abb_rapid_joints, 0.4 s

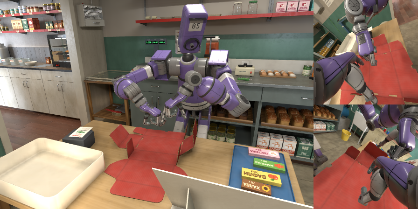R joints 101 40 -71 93 104 -72 -50, 498 -68 100, 0 1 -100, -12 99 1, 29, tips 16 16 107, 16 77 107, 6 43 74, -10 40 66. L joints 87 28 -43 110 64 -92 5, 499 38 160, -3 6 -100, -56 83 7, 72, tips 15 12 123, 15 -106 124, 6 -43 74, -10 -40 66. Torso joints 381. Base. Camera 1382 333 580, -86 -37 -34, -39 92 -3
T_ROB_R: MoveAbsJ [100.6,40.3,-70.9,93.4,103.9,-71.6,-50.3], vmax, fine, tool0;
T_ROB_R: g_MoveTo 29.1;
T_ROB_R: Set_thumb [16.2,16.3,106.8];
T_ROB_R: Set_index [16.0,77.3,107.3];
T_ROB_R: Set_middle [5.8,43.5,74.3];
T_ROB_R: Set_ring [-9.8,40.3,66.1];
T_ROB_L: MoveAbsJ [87.0,28.4,-43.2,110.5,64.1,-92.2,5.4], vmax, fine, tool0;
T_ROB_L: g_MoveTo 71.7;
T_ROB_L: Set_thumb [14.8,12.1,123.0];
T_ROB_L: Set_index [15.1,-106.0,123.6];
T_ROB_L: Set_middle [6.3,-43.2,73.9];
T_ROB_L: Set_ring [-10.0,-40.1,65.6];
Set_torso [380.9];
Set_base [0.0,0.0,0.0];

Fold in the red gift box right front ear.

T_ROB_R: MoveAbsJ [96.2,50.6,-67.8,100.5,107.2,-71.5,-54.2], vmax, fine, tool0;
T_ROB_R: g_MoveTo 29.3;
T_ROB_R: Set_thumb [16.1,15.9,106.7];
T_ROB_R: Set_index [15.7,78.2,107.7];
T_ROB_R: Set_middle [5.7,43.5,74.6];
T_ROB_R: Set_ring [-9.5,40.3,66.3];
T_ROB_L: MoveAbsJ [80.7,25.7,-47.1,114.9,47.0,-88.5,22.9], vmax, fine, tool0;
T_ROB_L: Set_thumb [15.5,12.5,123.5];
T_ROB_L: Set_index [15.2,-106.0,123.8];
T_ROB_L: Set_middle [6.3,-43.4,73.6];
T_ROB_L: Set_ring [-10.0,-40.3,65.5];
Set_base [0.1,0.1,0.0];
